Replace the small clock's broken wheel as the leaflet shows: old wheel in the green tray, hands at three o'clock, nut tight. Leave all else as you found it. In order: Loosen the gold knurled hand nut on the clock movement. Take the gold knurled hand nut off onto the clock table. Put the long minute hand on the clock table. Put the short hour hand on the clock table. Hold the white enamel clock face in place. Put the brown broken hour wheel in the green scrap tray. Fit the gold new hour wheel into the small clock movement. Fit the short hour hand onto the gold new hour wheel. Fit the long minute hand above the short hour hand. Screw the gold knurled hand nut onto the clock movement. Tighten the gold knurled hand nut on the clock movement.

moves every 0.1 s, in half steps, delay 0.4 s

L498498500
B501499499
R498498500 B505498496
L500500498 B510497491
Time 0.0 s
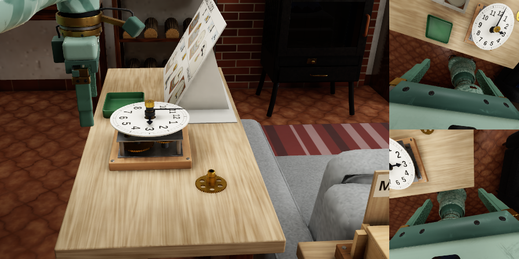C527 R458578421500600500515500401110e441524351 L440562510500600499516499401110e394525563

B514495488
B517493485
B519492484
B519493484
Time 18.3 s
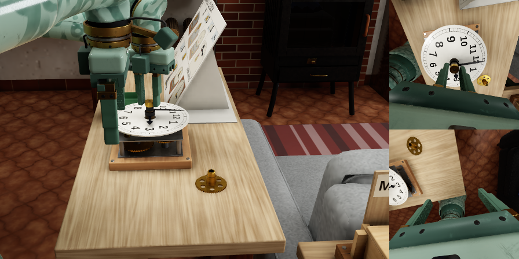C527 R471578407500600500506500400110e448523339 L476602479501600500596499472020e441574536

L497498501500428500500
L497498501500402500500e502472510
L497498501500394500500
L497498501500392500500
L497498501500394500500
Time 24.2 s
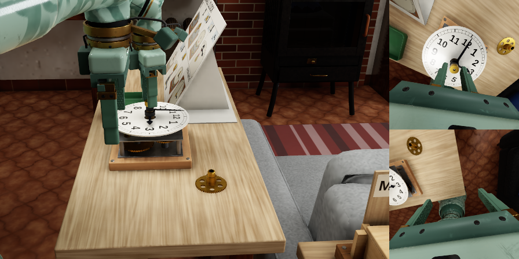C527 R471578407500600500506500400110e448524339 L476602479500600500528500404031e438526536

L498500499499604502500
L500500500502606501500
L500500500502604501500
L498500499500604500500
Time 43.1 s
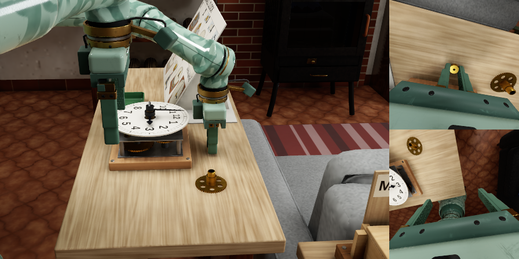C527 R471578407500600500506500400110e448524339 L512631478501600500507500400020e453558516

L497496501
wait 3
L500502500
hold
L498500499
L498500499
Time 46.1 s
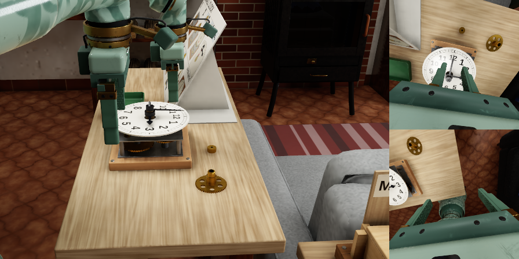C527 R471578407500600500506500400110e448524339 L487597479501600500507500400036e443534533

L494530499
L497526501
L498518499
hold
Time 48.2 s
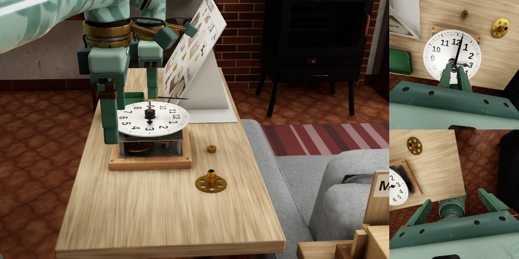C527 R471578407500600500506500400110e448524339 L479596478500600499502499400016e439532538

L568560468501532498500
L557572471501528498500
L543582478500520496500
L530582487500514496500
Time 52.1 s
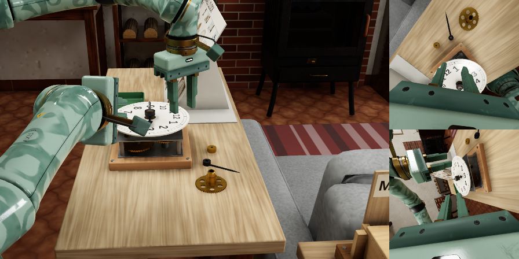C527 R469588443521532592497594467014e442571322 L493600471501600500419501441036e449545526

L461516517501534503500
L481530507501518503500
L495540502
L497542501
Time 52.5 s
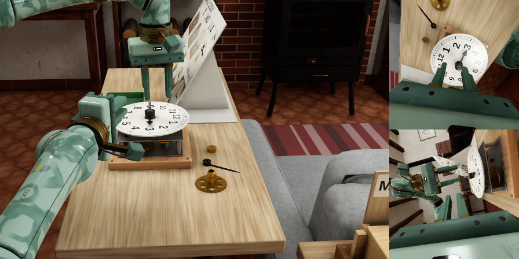C527 R468590451526502597499600499014e434598329 L480597478501600500402501482036e443546538

L497534501
L498518499
hold
L500500500
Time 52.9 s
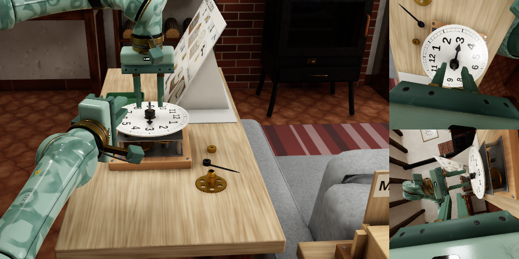C527 R468590451527500596500600500014e432600330 L476604479500600500400500493036e441551542

hold
hold
L500498500501500498464
hold
L498498499500500500500
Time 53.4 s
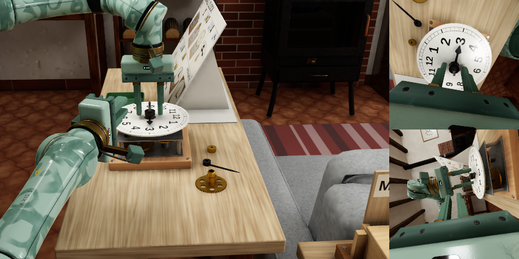C527 R468590451527500596500600500014e432600330 L476608479500600500400500493036e441554542

hold
hold
L500488500
L500472500
L497460501
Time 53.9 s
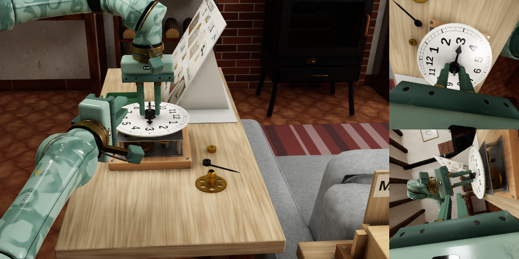C527 R468590451527500596500600500014e432600330 L476608479500600500400500493023e441554542

L497454501
L502462490500508500500
L509478476500522500500
L518494456500540500500
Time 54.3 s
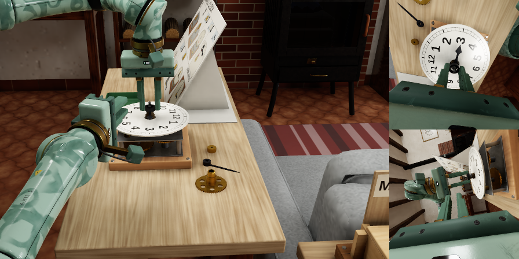C527 R468590451527500596500600500014e432600330 L476604479500600500400500493023e441552542

L525506437500560500500
R500510500 L528518425500570500500
R503528499 L531526419500576500500
R505544498 L533532418500578500500
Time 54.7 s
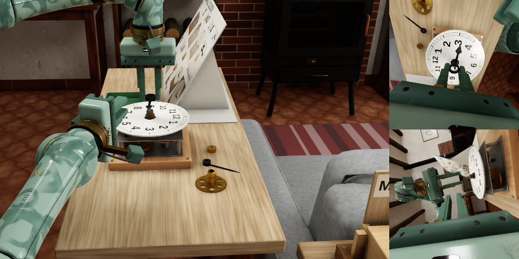C527 R468590451527500596500600500014e432600330 L478597476500600500400500505023e442547539

R508556497 L534536417498578499500
R509562500 L531542419499576497500
R507562503 L530550421499576497500
R507550510 L528560425498572499500
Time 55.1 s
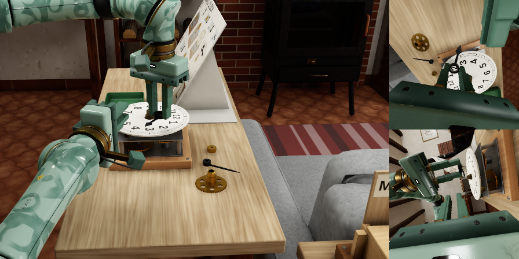C527 R469594451527500596500600500014e432601330 L484602459499600501417499556023e450554525

R507532519 L528568431498564499500
R507516528 L520570448499550497500
R507504528498502499500 L512566470500530496500
R507500528 L504554486499514497500
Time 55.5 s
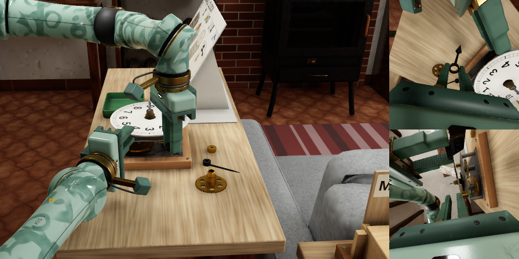C527 R471608451527500596500600500014e431602331 L492612442499600500461499592023e455565505

R506498529 L500540496
R505498527500500500500 L500524500
R504498524 L499514502
R504498515 L499506502
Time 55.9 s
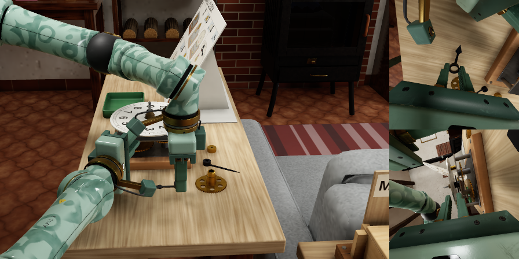C527 R473611457527500596500600500014e432605336 L496626432500600500492500600023e453576490

L499504502
R499500502
hold
L500500500500500500500
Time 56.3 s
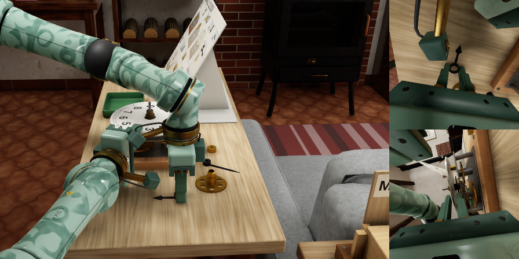C527 R474611463527500596500600500014e434608342 L496631432500600500493500600023e452580489

hold
hold
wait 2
R500498500500500500486 L500500500500500500513
hold
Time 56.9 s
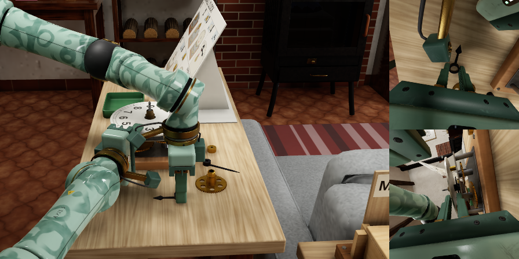C527 R474611463527500596500600500014e434608342 L496631432500600499493501600023e452580489

hold
hold
L497492501
L497480501
L499462502
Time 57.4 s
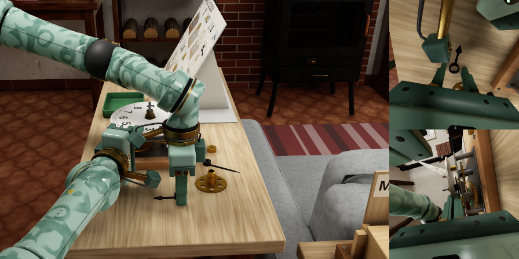C527 R474611463527500596500600500003e435608342 L496631432500600499493501600036e452580489

L498436504
R498494499 L496418509
R498484499 L492408516
R500470500 L489406528
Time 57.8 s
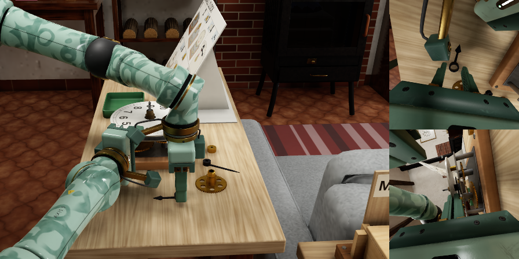C527 R474611463527500596500600500003e435608342 L496628432500600499493501600036e452579490

R500462500 L484408539
R497456501503500497500 L479416550
R497452501 L474426561
R493456492503496499500 L469438572
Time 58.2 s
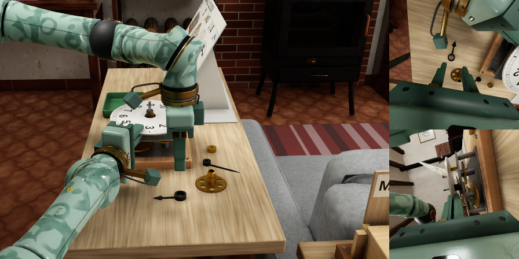C527 R474609463527501596500600499003e435608342 L495610435501600499493501600036e455570493

R482464476503490499500 L465450581
R466478455503482499500 L464466582
R452490433503474499500 L463482584
R447500416500470500500e530342426 L463498584
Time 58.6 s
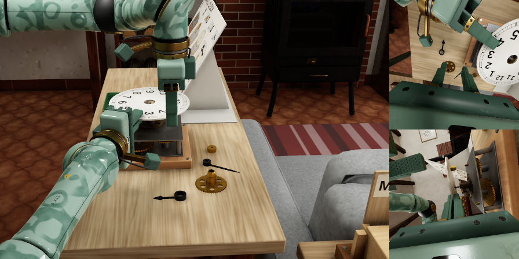C527 R474600463527501596500600499003e436606342 L490593447501600499493501600036e456557505

R443508403500470500500e511354439 L464518582
R444508408500472500500e488398450 L468538573
R454506432499480502500 L478554552
R467504456499488502500 L485564533
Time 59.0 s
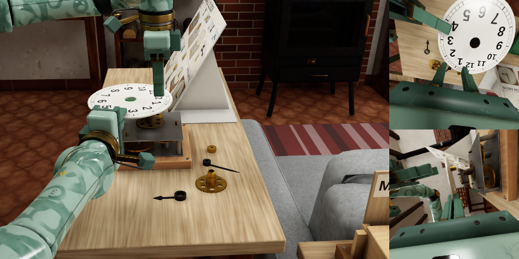C527 R466596452511499599501600501003e441589330 L482587465501600500493500600036e451552524

R483502479 L491568514
L497564503
R498498499503500499500 L499558502
L497546501e493542497
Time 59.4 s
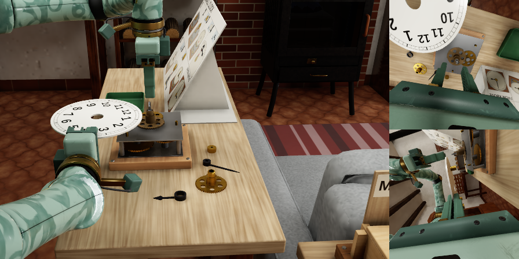C527 R455598435494500600500600500003e440565319 L477596478500600500493500600036e443558538

L498524499
L498506499
hold
hold
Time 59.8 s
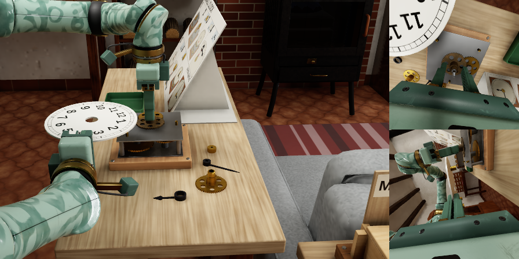C527 R454598433493500600501600500003e439564317 L476610479500600500493500600036e441568540

R498498499502500501500 L500498500500500500464
hold
hold
R499498502
L498494499
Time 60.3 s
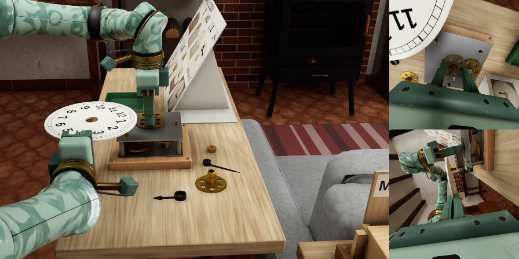C527 R454598433493500600501600500003e439564317 L476612479500600500493500600036e440572540

L498480499
L498464499
L498452499
L500448500
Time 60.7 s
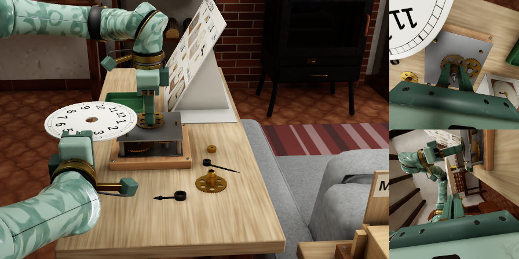C527 R454598433493500600500600500003e439564317 L476612479500600500493500600020e440572540

R498498499 L500450500
L497452505
L488462521
L480474544
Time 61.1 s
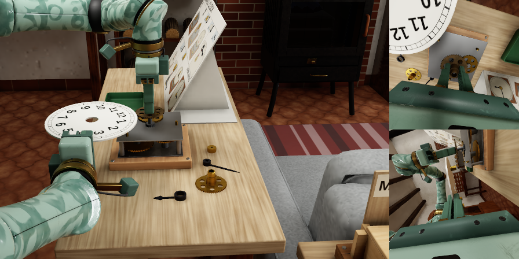C527 R454598433493500600500600500003e439564317 L476604479500600500493500600020e441567540

L470492570
L461508590
L457522597
L456530601
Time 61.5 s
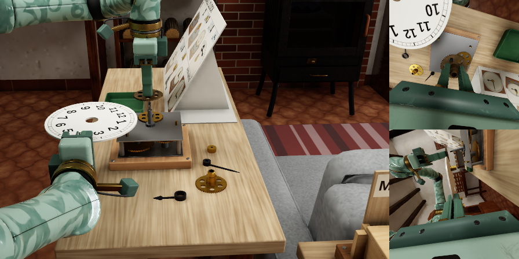C527 R454598433493500600500600500003e439564317 L475595483500600500493500600020e441559542

L456536599
L458540595
L459544593
L460548592
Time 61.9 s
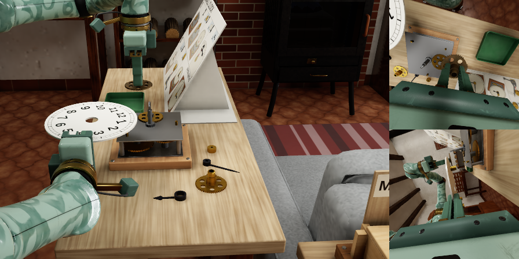C527 R454598433493500600500600500003e439564317 L467598502500600500493500600020e427560556

L461554590
L465556576
L476548551
L487536527
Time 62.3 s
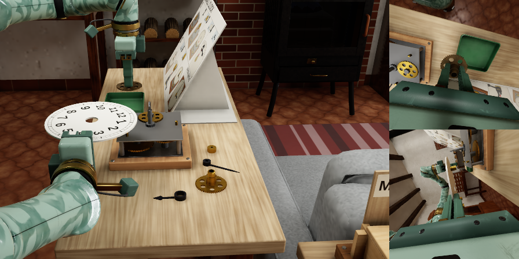C527 R454598433493500600500600500003e439564317 L458607523500600500493500600020e406564567

L495518511
hold
hold
hold
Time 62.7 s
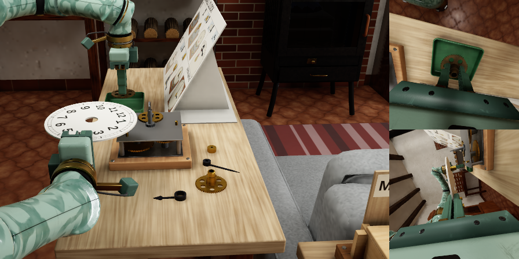C527 R454598433493500600501600500003e439564317 L452619537500600500493500600020e390562572

hold
hold
L499500497
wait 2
L498512499
L498528499
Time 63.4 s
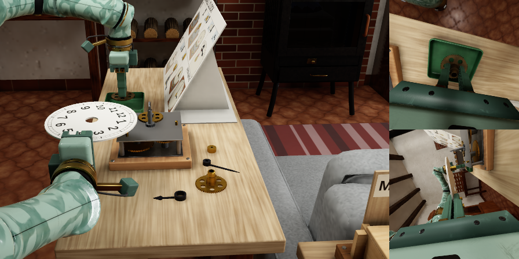C527 R454598433493500600500600500003e439564317 L452620537500600500493500600020e389562572

L498534499
L498530499
L500520500
L500510500
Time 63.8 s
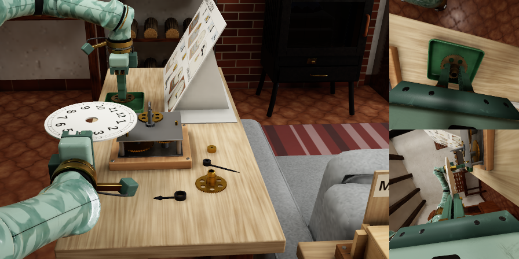C527 R454598433493500600500600500003e439564317 L452623537500600500493500600020e389563572

hold
hold
L498502499502500501516
hold
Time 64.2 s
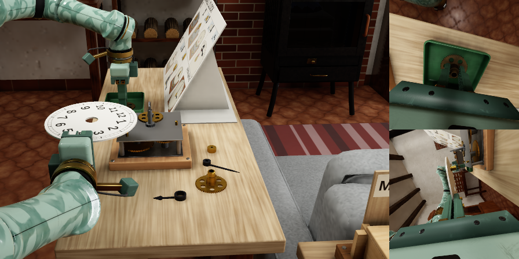C527 R454598433493500600500600500003e439564317 L452629537500600500493500600020e389565572

hold
hold
L497490501
L499478502
L500466500
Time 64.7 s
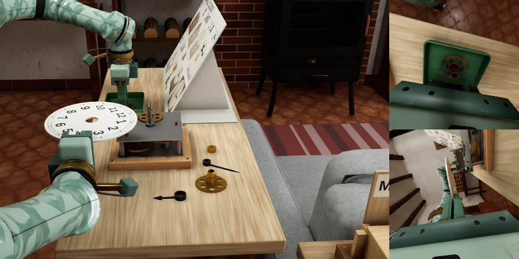C527 R454598433493500600500600500003e439564317 L452629537500600500493500600036e390565572

L501458498
L504450491
L514444475498500499500
L529444452
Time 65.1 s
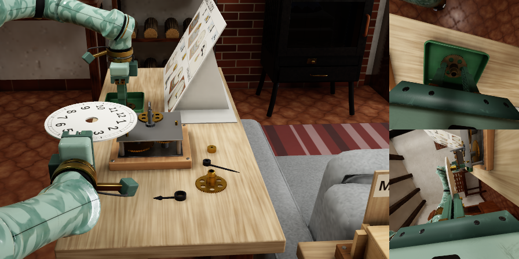C527 R454598433493500600500600500003e439564317 L452627537500600501493499600036e389564572

L545452431
L554464417
L554474413
L555480409
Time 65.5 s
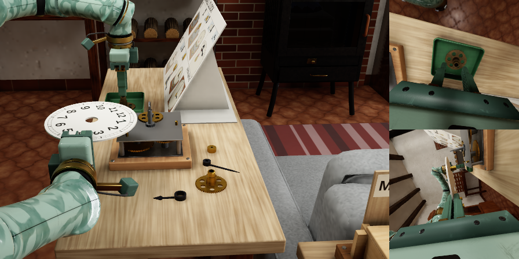C527 R454598433493500600501600500003e439564317 L453617535500600500493500600036e391563572

L555484409
L556488407
L556490407
L555494409
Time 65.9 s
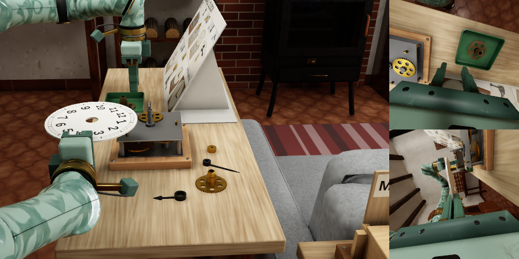C527 R454598433493500600500600500003e439564317 L464608518500600500493500600036e411567565

L555498409
L555502409
L555504411
L555508411501498498500e550510406
